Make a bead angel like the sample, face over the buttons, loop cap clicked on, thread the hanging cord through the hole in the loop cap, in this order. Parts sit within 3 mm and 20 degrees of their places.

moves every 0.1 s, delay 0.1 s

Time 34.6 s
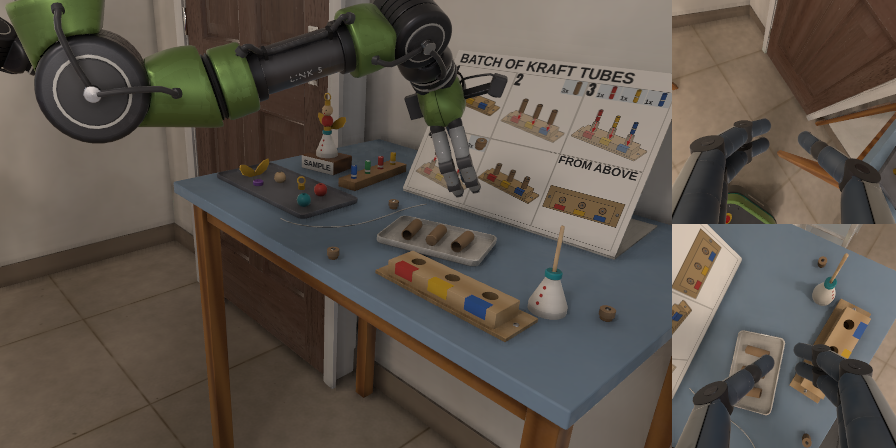C523 R543563439538592498478507403022t500481646i512519647m488519647e438527395 L370571552520581555597475502030t500524646i512477646m488477647e323528437

R458502550498486491500
R458502550499486492500
R458502550499486492500
R459502550500486493500
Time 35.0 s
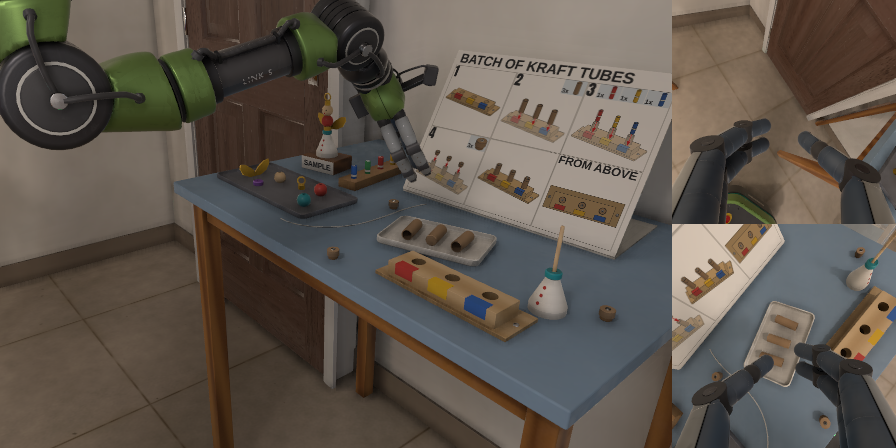C523 R528564458549587503496506400022t500480645i512519647m488520647e428528393 L370571552520581554597475502030t500524646i512477646m488477647e323528437

R459502550500486494500
R459501550500486495500
R459502550500486495500
R459502550501486496500
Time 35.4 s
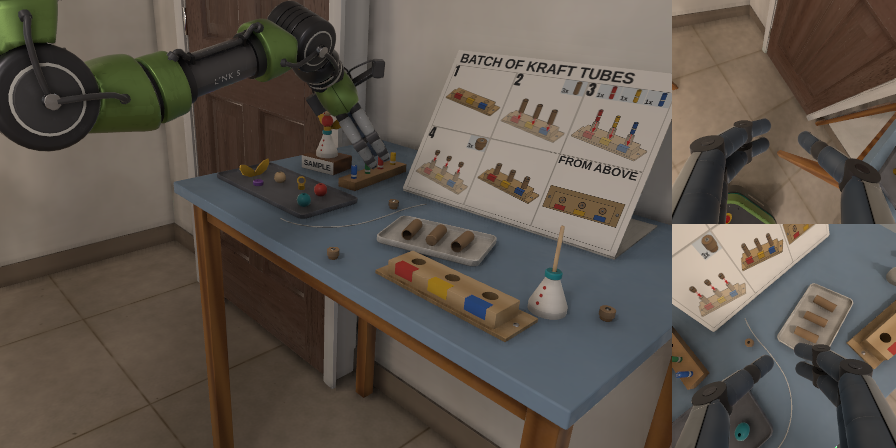C523 R514565476555583511513504401022t500480645i512519647m488520647e424528393 L370571552520581554597475502030t500524646i512477646m488477647e323528437

R459502550501486497500
R459502549500486498500
R460501550500486498500
R460501550500486499500
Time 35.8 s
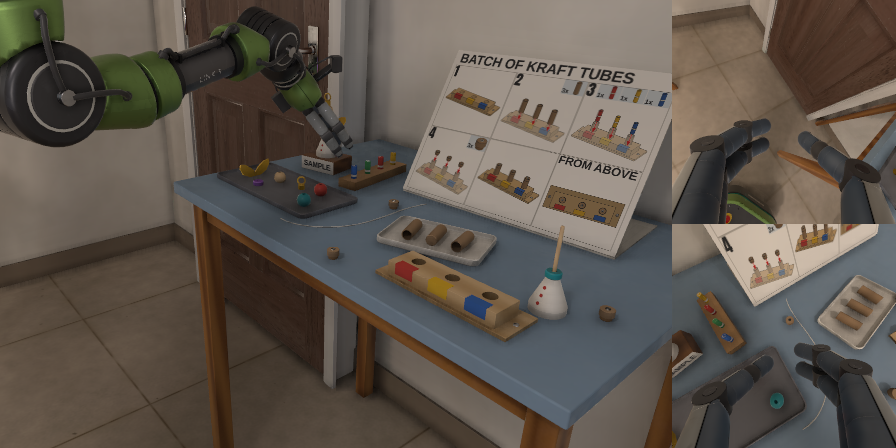C523 R497566496556580521532503405022t500480645i512519647m488520647e425528397 L370571552520581554597475502030t500524646i512477646m488477647e323528437

R460501550500486500500
R460501550500486500500
R460501549499486500500
R459501549499485501500
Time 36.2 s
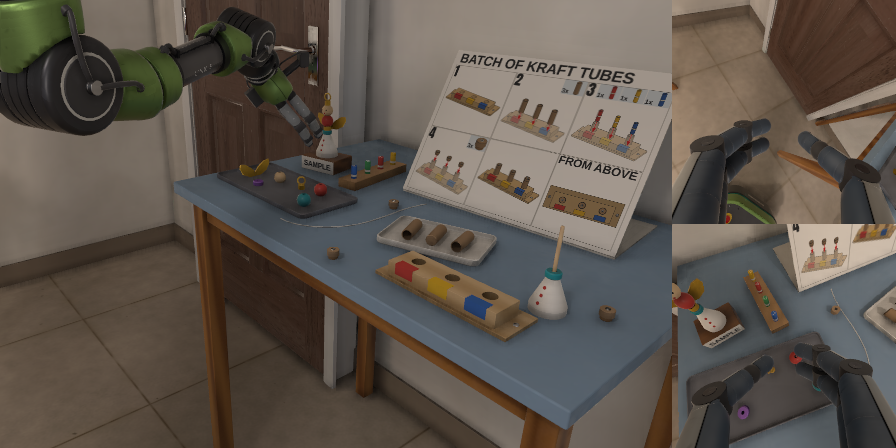C523 R485566513553580529545502411022t500480645i512519647m488520647e426527403 L370571552520581554597475502030t500524646i512477646m488477647e323528437

R460502549499485501500
R462506547499486502500
R465512543499487502500
R473519534499489501500
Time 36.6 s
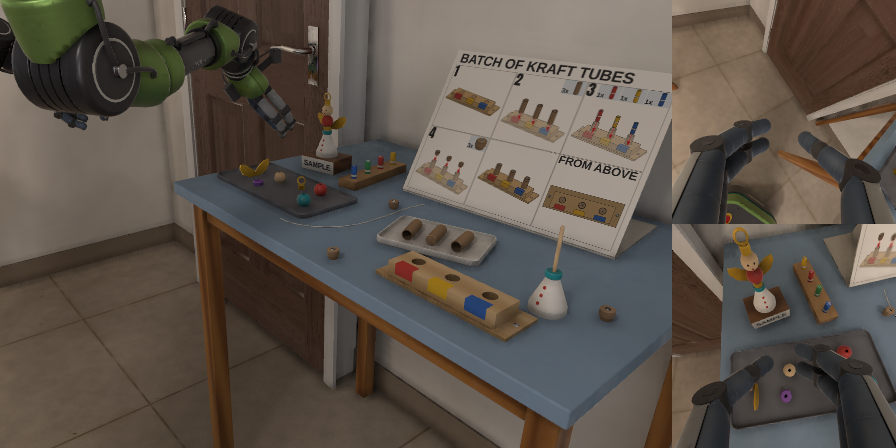C523 R470568531547581536560500420022t500480645i512519647m488520647e428524414 L370571552520581554597475502030t500524646i512477646m488477647e323528437

R480525524499491501500
R489525512499494501500
R495521505
R499513500
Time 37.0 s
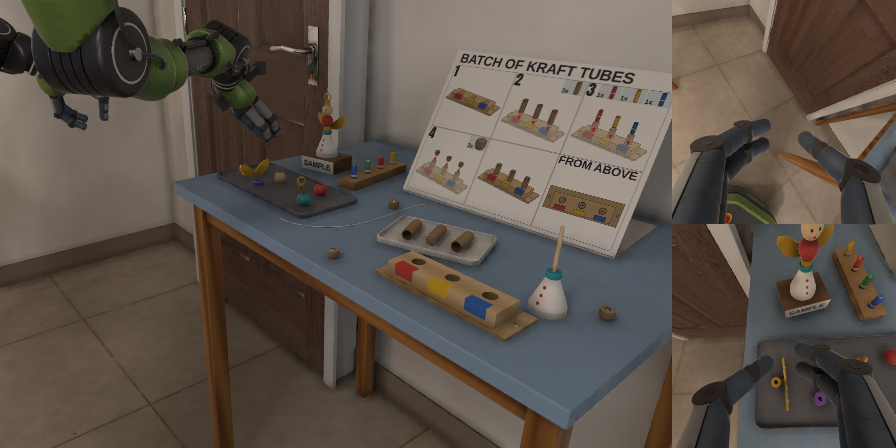C523 R462577541541582539569500428022t500480645i512519647m488520647e429521423 L370571552520581554597475502030t500524646i512477646m488477647e323528436

hold
R500501499
hold
hold
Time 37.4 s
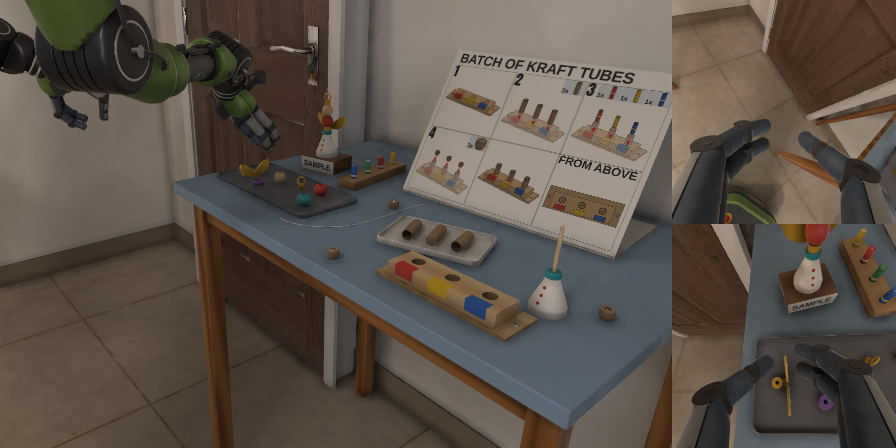C523 R462579541541582540570500428022t500480645i512519647m488520647e429521424 L370571552520581554597475502030t500524646i512477646m488477647e323528436

hold
hold
hold
R501499498
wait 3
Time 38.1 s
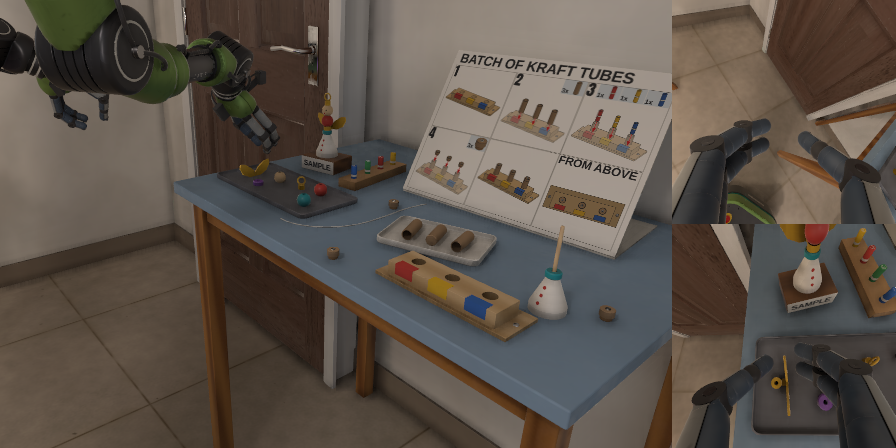C523 R462579541541582540570500428022t500480645i512519647m488520647e429521424 L370571552520581554597475502030t500524646i512477646m488477647e323528436

R499507499
R499515498
R499522498
R500523498501499499500
R500520499
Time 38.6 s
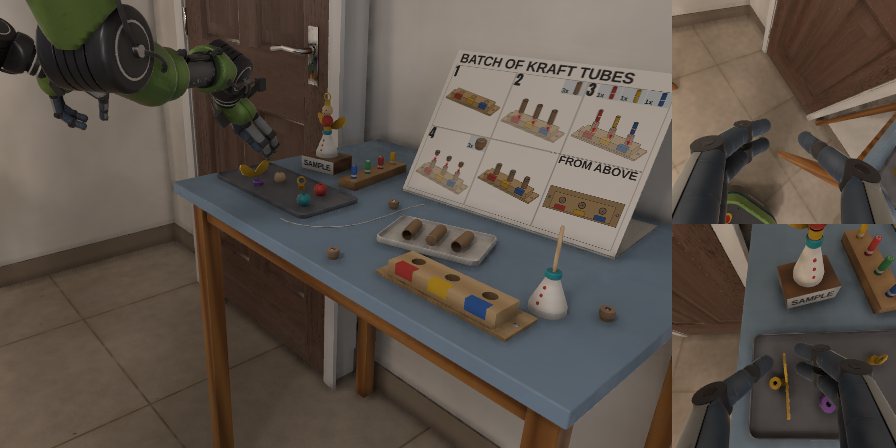C523 R462585541541582540570500428022t500480645i512519647m488520647e429521425 L370571552520581554597475502030t500524646i512477646m488477647e323528436

R500515499
R499508499
hold
hold
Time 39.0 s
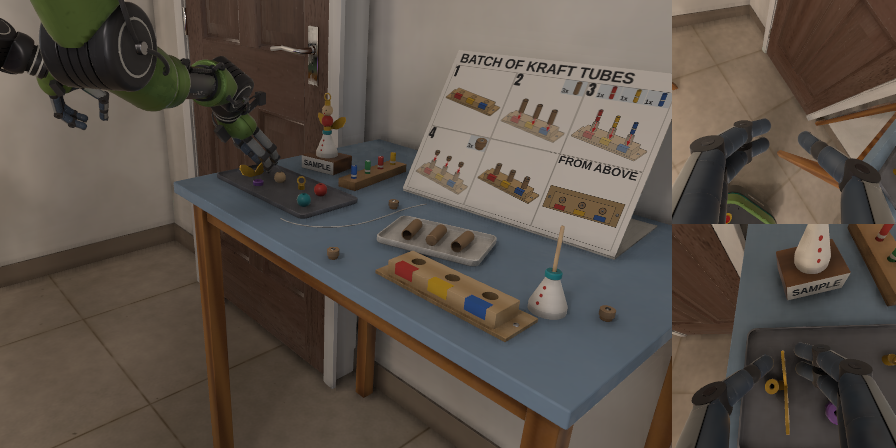C523 R462590541541581541570500429022t500480645i512519647m488520647e429520426 L370571552520581554597475502030t500524646i512477646m488477647e323528436

hold
R500499499t500505500i500494500m500494500
hold
Rt500505500i500494500m500494500
Rt500505500i500494500m500494500
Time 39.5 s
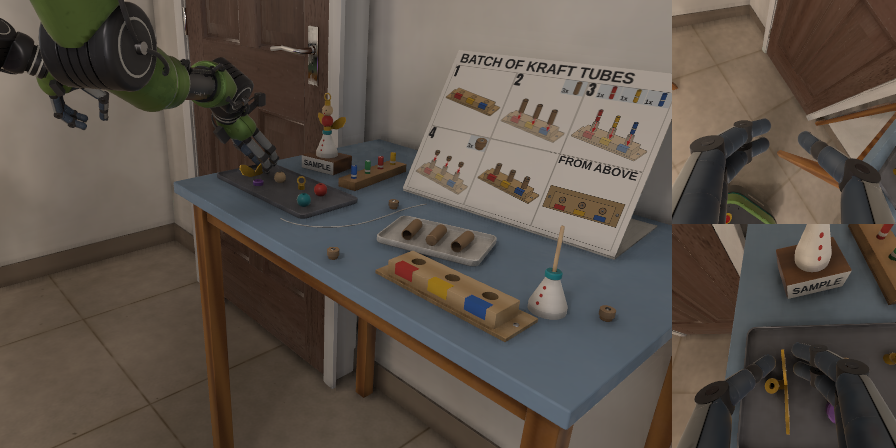C523 R462590541541581541570500429014t500484645i512515647m488515647e430520425 L370571552520581554597475502030t500524646i512477646m488477647e323528436

Rt500505500i500494500m500494500
Rt500505500i500494499m500494499
Rt500505500i500494499m500494499
Rt500505500i500495500m500495500
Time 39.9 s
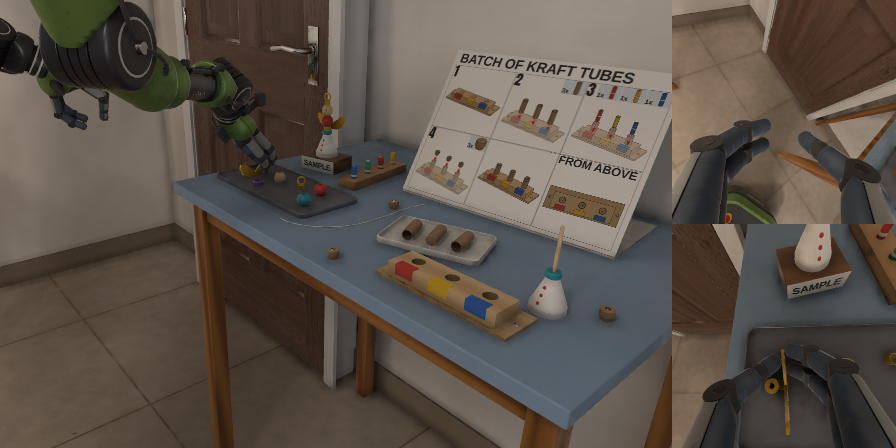C523 R462590541541581541570500429003t500489645i512509647m488509647e430520425 L370571552520581554597475502030t500524646i512477646m488477647e323528436

Rt500502499i500499499m500499499
Rt500505497i500497498m500497498
Rt500508496i500494497m500494497
Rt500508496
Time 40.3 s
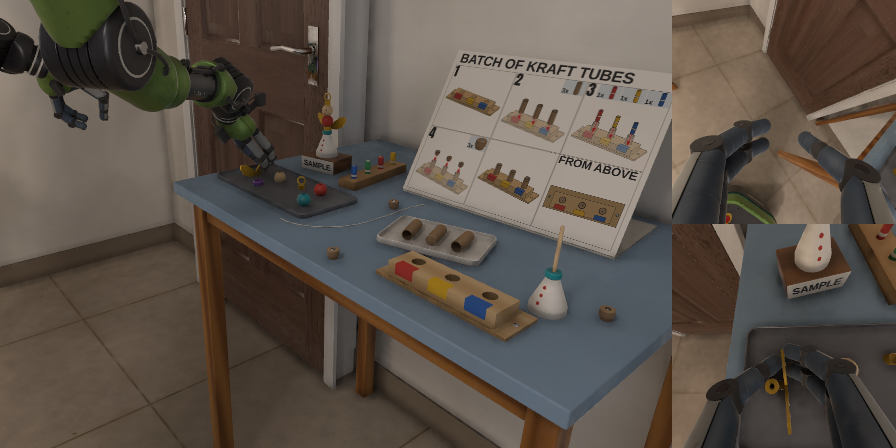C523 R462590541541581541570500429000t500491646i512508647m488508647e430520425 L370571552520581554597475502030t500524646i512477646m488477647e323528436

Ri500493497m500493497
hold
R501495498
R502487496
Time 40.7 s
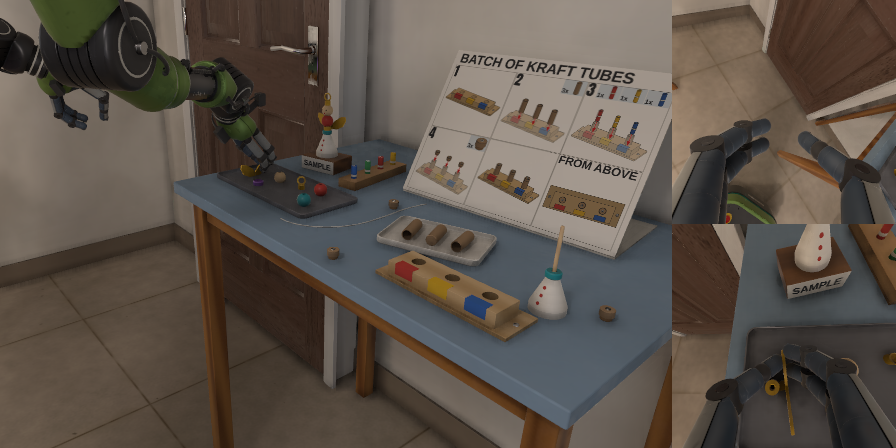C523 R462590541541581541570500429000t500492645i512507646m488507646e430520425 L370571552520581554597475502030t500524646i512477646m488477647e323528436

R508480488
R516477476
R525478464500501501500
R531482454
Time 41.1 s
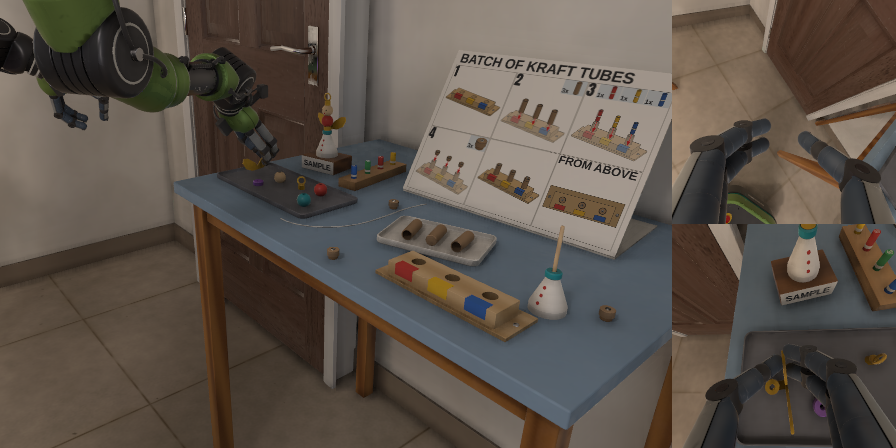C523 R465584536541581541570500429000t500492645i512507646m488507646e429523418 L370571552520581554597475502030t500524646i512477646m488477647e323528436

R535486449500501500500
R537489447
R537490448
R537491448499501500500
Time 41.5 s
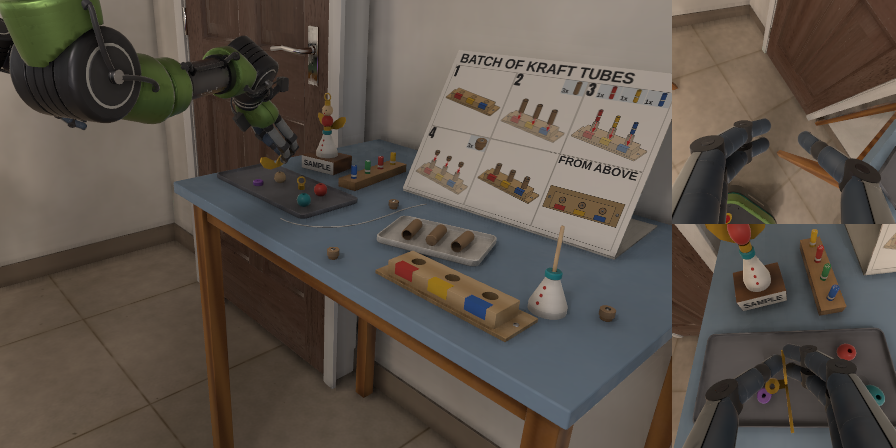C523 R476579521541582541570501428000t500492645i512507646m488507646e429526408 L370571552520581554597475502030t500524646i512477646m488477647e323528436

R537491447
R537491447
R537491447500502499500
R537490447
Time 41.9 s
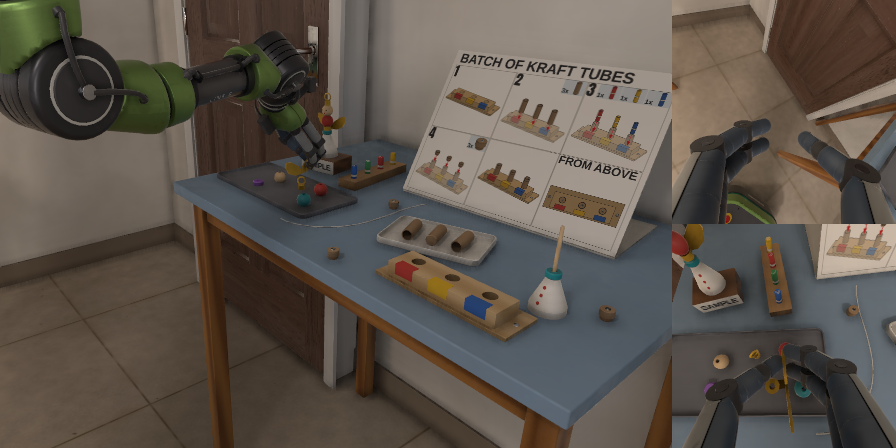C523 R490576502541582540569501428000t500492645i512507646m488507646e427528398 L370571552520581554597475502030t500524646i512477646m488477647e323528437

R537490447
R537490447499501500500
R537491447
R537490448
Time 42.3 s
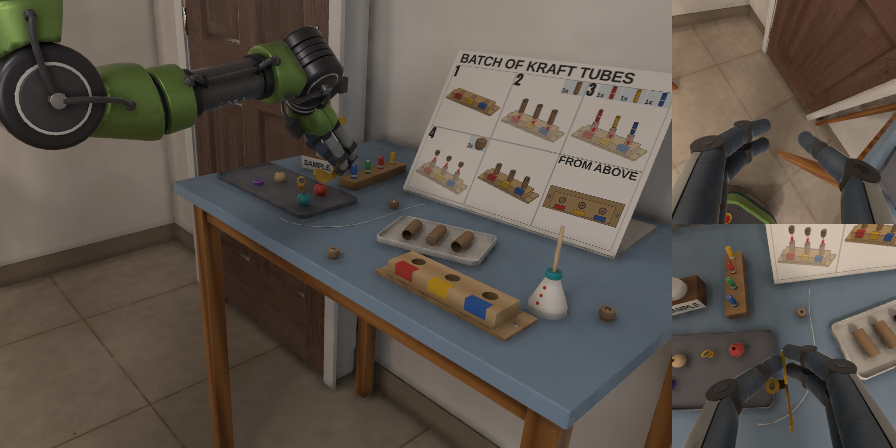C523 R503573483542582540568501427000t500492645i512507646m488507646e426528393 L370571552520581554597475502030t500524646i512477646m488477647e323528437

R537490448
R537490448500501500500
R537490447
R537491447499502500500
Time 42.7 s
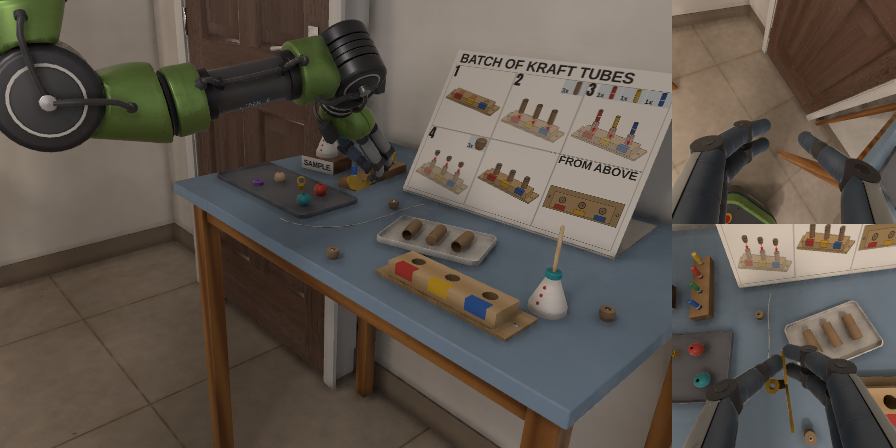C523 R517569465542582540568501427000t500492645i512507646m488507646e428528392 L370571552520581554597475502030t500524646i512477646m488477647e323528437

R537490447
R537490447
R537490447
R536490447499501500500
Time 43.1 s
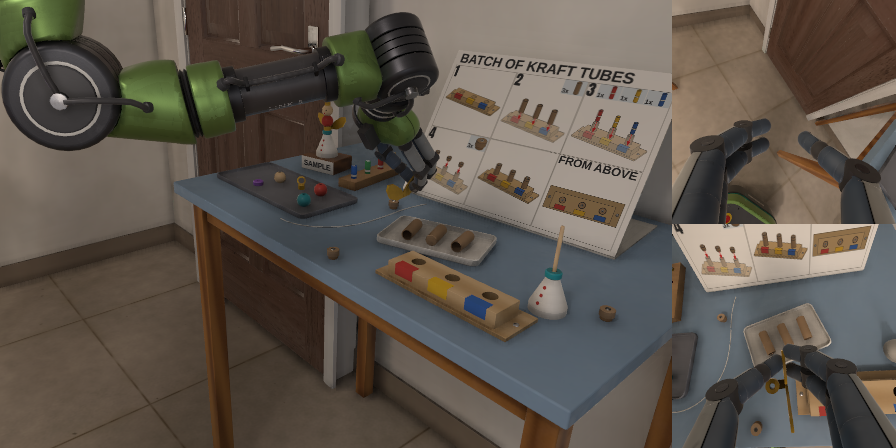C523 R531566446542582539567501426000t500492645i512507646m488507646e435527392 L370571552520581554597475502030t500524646i512477646m488477647e323528437

R536491447
R536490447
R537490448500501500500
R537489448
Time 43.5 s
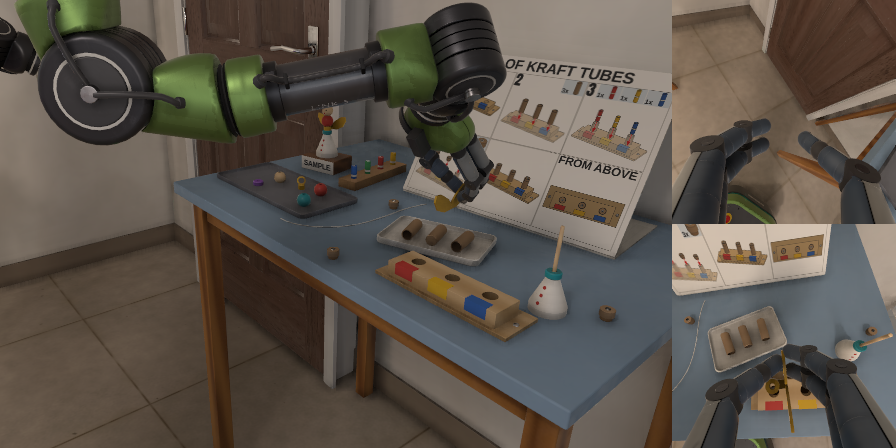C523 R544563427542582538567500425000t500492645i512507646m488507646e446525389 L370571552520581554597475502030t500524646i512477646m488477647e323528437

R535490449499502500500
R533490450
R530492455
R527493461
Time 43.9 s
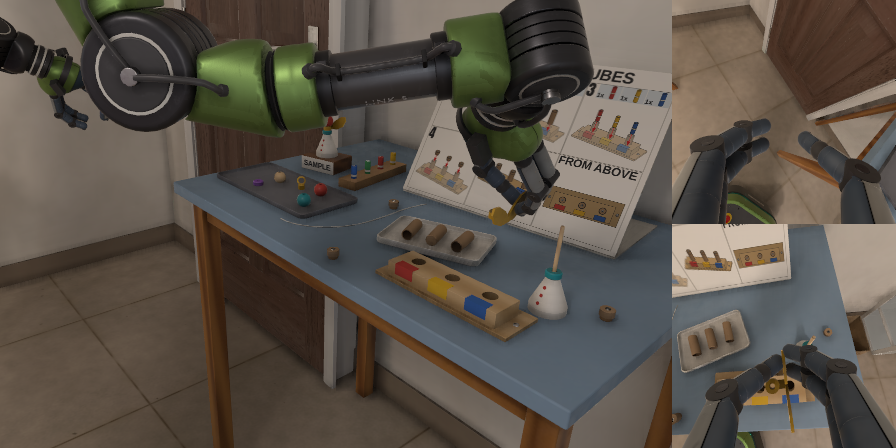C523 R557560409543582538566501424000t500492645i512507646m488507646e459520384 L370571552520581554597475502030t500524646i512477646m488477647e323528437

R521497469
R515500476
R509501485
R504500492
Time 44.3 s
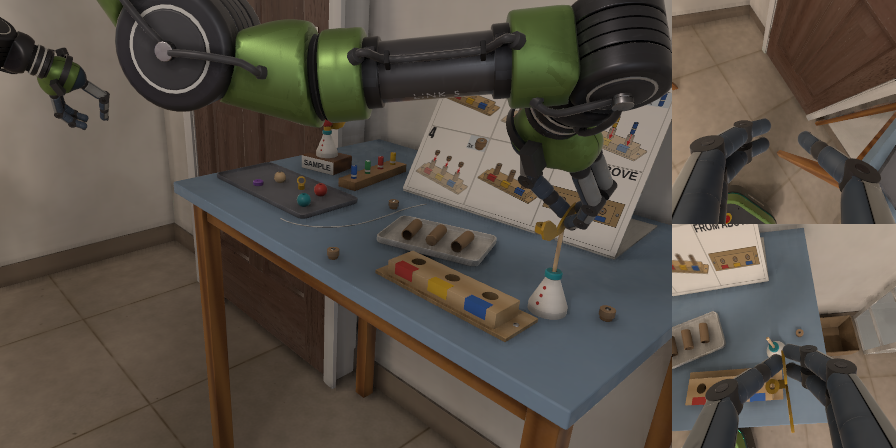C523 R566559397543582537565500424000t500492645i512507646m488507646e469514379 L370570552520581555597475502030t500524646i512477646m488477647e323528437

hold
hold
hold
hold
hold
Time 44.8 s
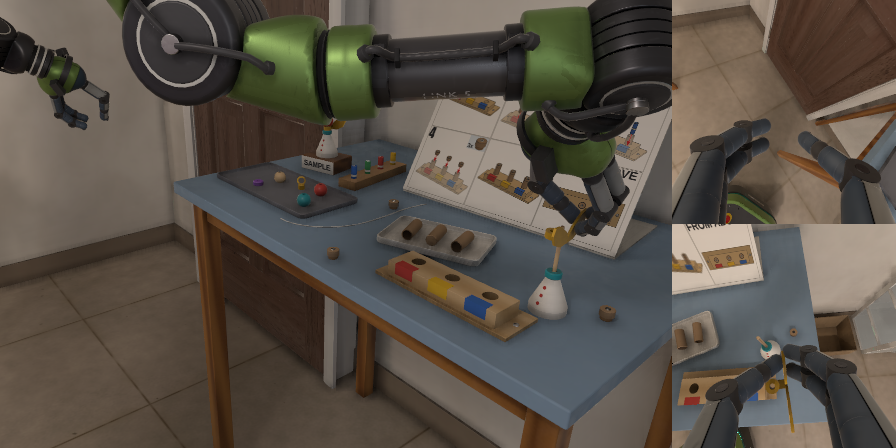C523 R568559395543582537565500424000t500492645i512507646m488507646e470513378 L370571552520581555597475502030t500524646i512477646m488477647e323528437

R498499501
hold
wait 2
R502499507498500500500
R507499514495500501500
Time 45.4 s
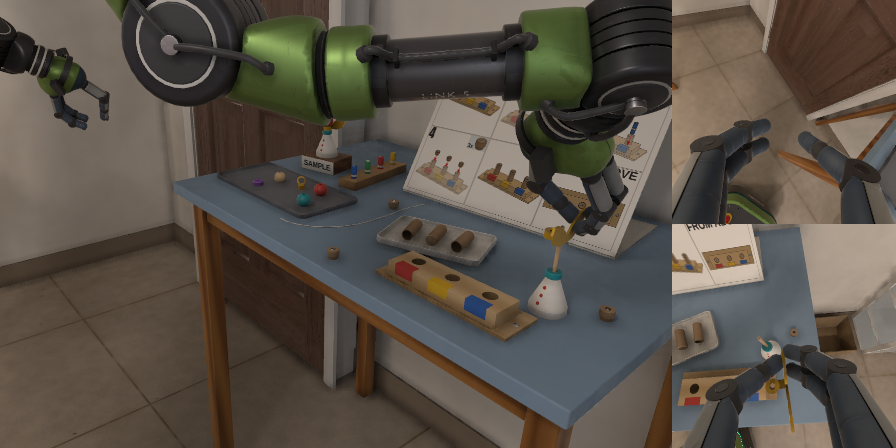C523 R567559395543582537565500424000t500492645i512507646m488507646e470513378 L370571552520581555597475502030t500524646i512477646m488477647e323528437

R511498520493500501500
R513498522492501501500
R513498523493501501500
R513499523495500501500
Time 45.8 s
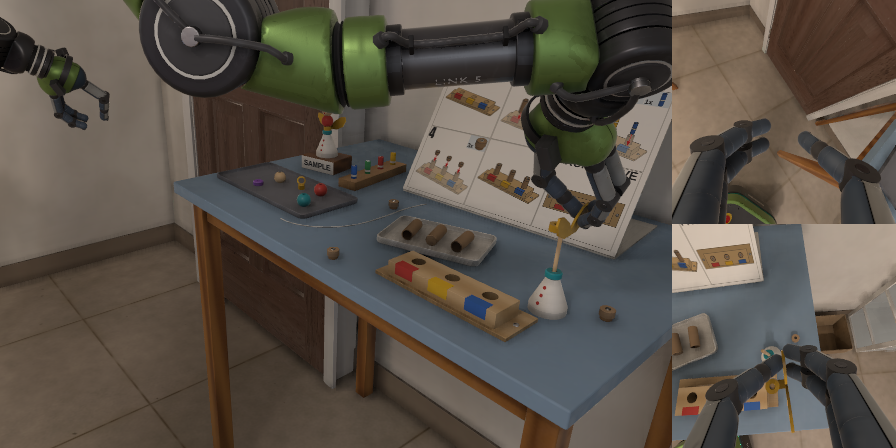C523 R571559401542585531565495424000t500492645i512507646m488507646e473511381 L370571552520581555597475502030t500524646i512477646m488477647e323528437

R512501520
R509504517t500506498i500493497m500493497
R506506511
R502508505
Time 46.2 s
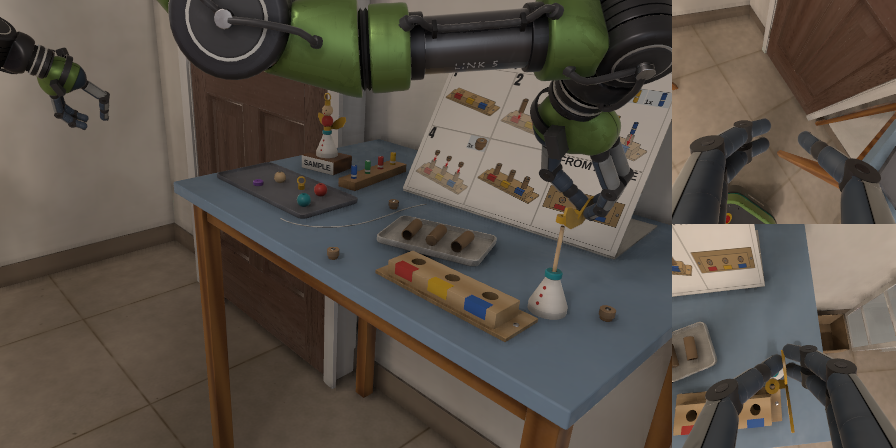C523 R576560409541587527565493424000t500492645i512507646m488507646e478508385 L370571552520581555597475502030t500524646i512477646m488477647e323528437

hold
hold
R498499499
hold
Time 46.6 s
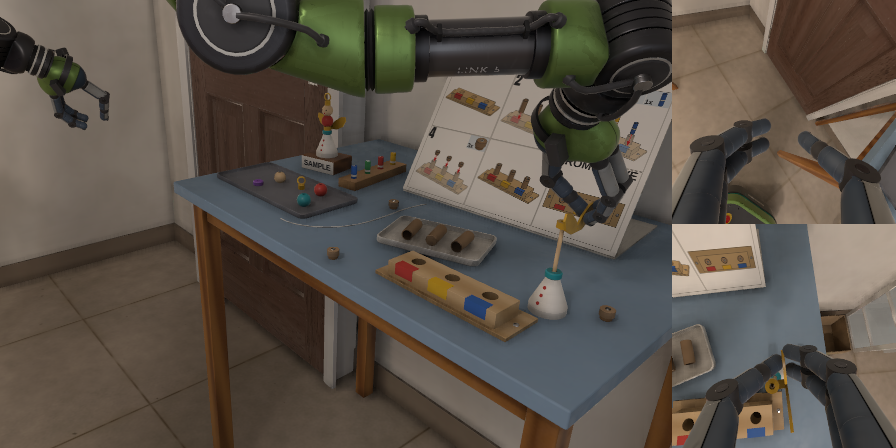C523 R577562410541587527565493424000t500491645i512507646m488507646e479508385 L370571552520581555597475502030t500524646i512477646m488477647e323528437

hold
hold
R499509500
R499519500
R499528500
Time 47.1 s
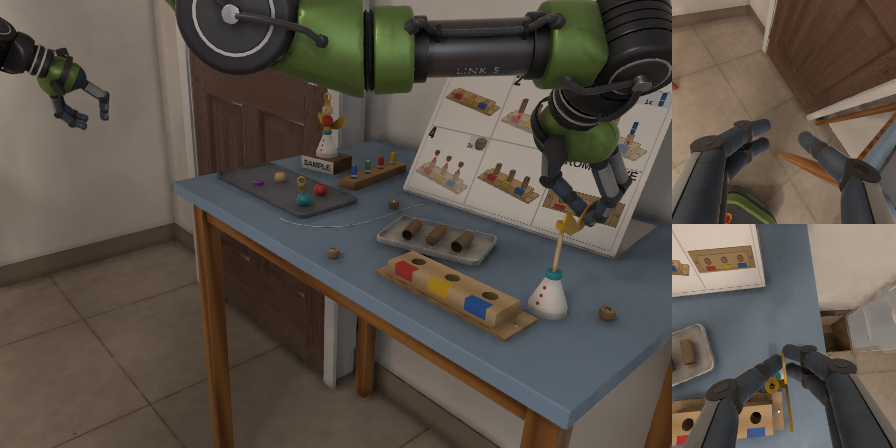C523 R576564410541587527565493425000t500491645i512507646m488507646e479507385 L370571552520581555597475502030t500524646i512477646m488477647e323528437

R499530500
R498527499
R498520499
R498510499
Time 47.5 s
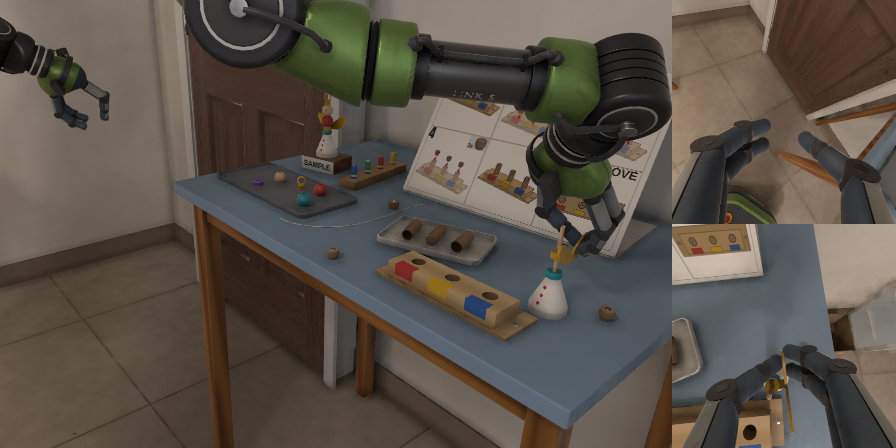C523 R576575410541587527565493425000t500491645i512507646m488507646e481506385 L370571552520581555597475502030t500524646i512477646m488477647e323528437

hold
hold
R499499500
hold
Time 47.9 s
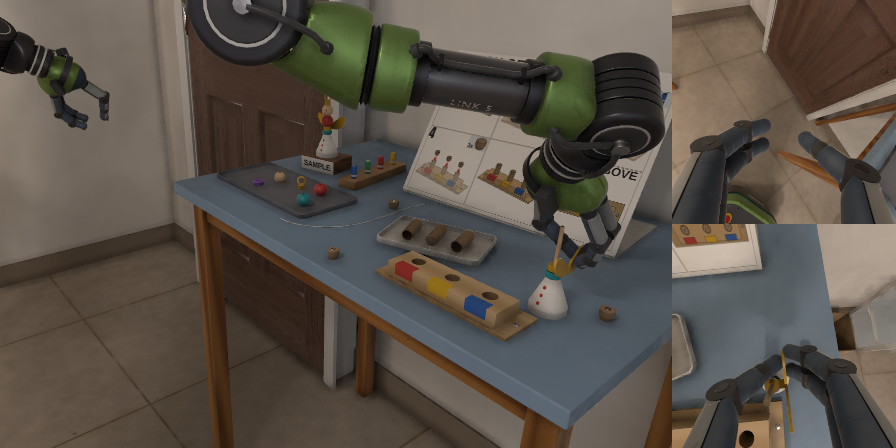C523 R576577410541587527565493424000t500491645i512507646m488507646e481506385 L370571552520581555597475502030t500524646i512477646m488477647e323528437

hold
Rt500505498i500495498m500495498
Rt500502499i500498499m500498499
Rt500499500i500501500m500501500
Rt500498500i500502500m500502500
Rt500497500i500503500m500503500
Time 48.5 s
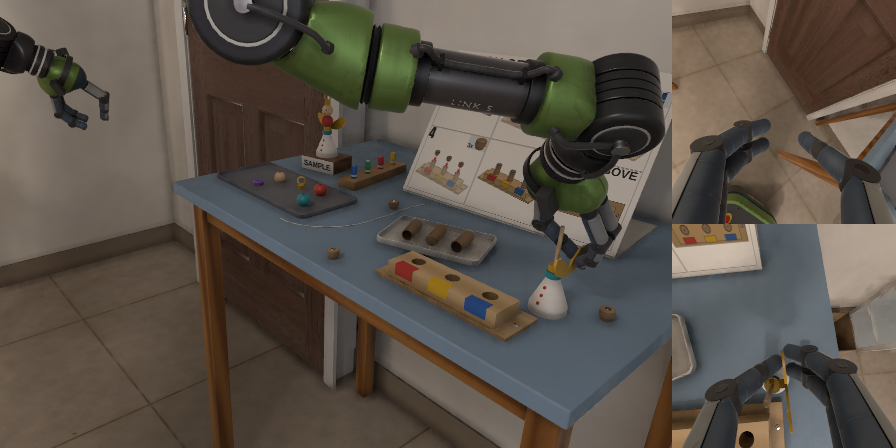C523 R576577410541587527565492424001t500490645i512508647m488508647e481506385 L370571552520581555597475502030t500524646i512477646m488477647e323528437

Rt500496500i500504500m500504500
Rt500489500i500512500m500512500
Rt500490500
hold
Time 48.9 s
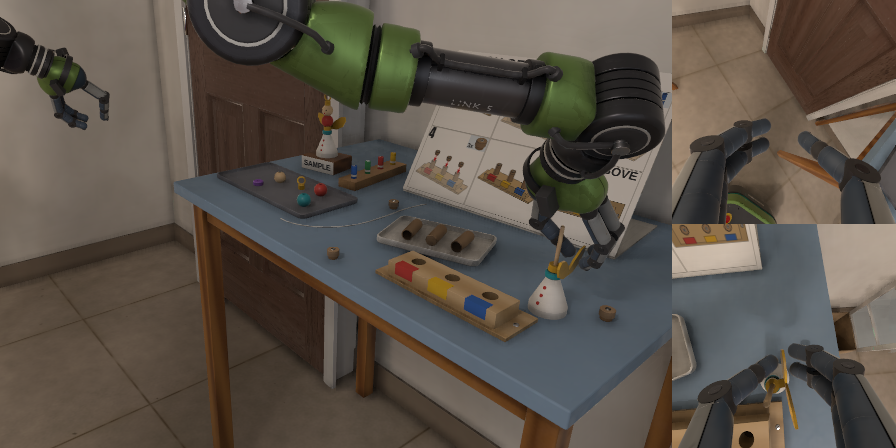C523 R576577410541587527565492424016t500483645i512515646m488515646e481506385 L370571552520581555597475502030t500524646i512477646m488477647e323528437

Ri500504500
hold
Rm500501500
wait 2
R498499500
R494499499
R489499497
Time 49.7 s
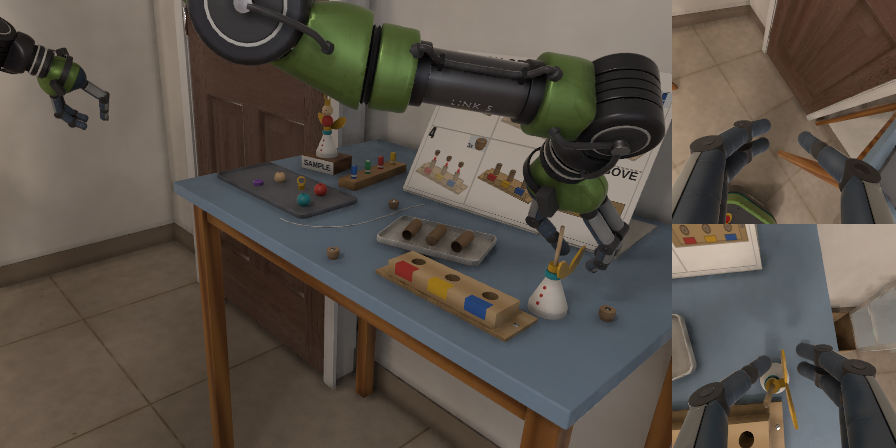C523 R576577410541587527565492424026t500478645i512521646m488521647e481506385 L370571552520581555597475502030t500524646i512477646m488477647e323528437

R485498495
R483498493
R484498491
R486499490
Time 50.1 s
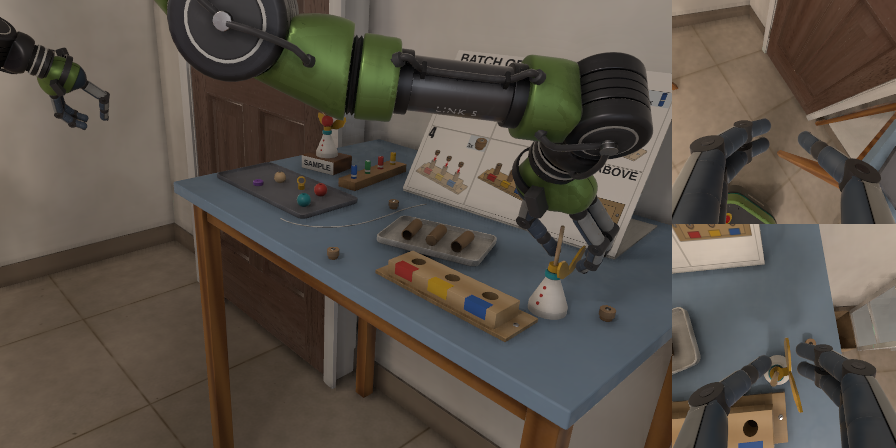C523 R572577409541587527565492424026t500478645i512521646m488522647e476510385 L370571552520581555597475502030t500524646i512477646m488477647e323528437

R488500489
R490499488
R494499486
R498499485
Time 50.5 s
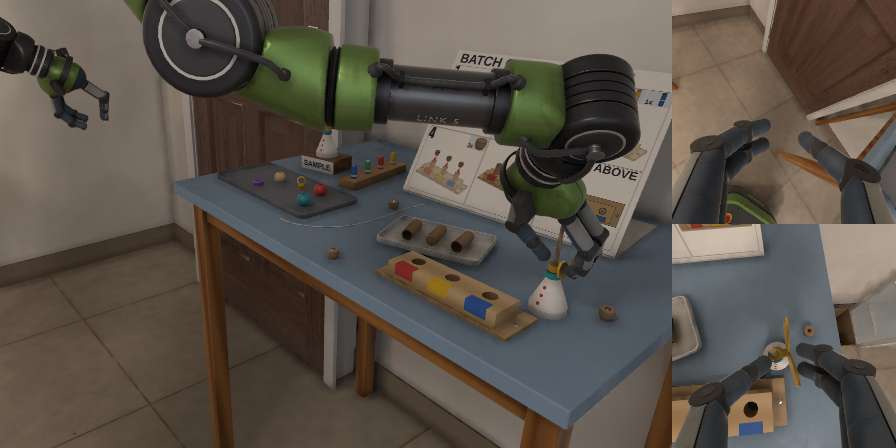C523 R568577405541587527565492424026t500478645i512521646m488522647e472513384 L370571552520581555597475502030t500524646i512477646m488477647e323528437

R503499485
R506499486
R510499489
R513499493
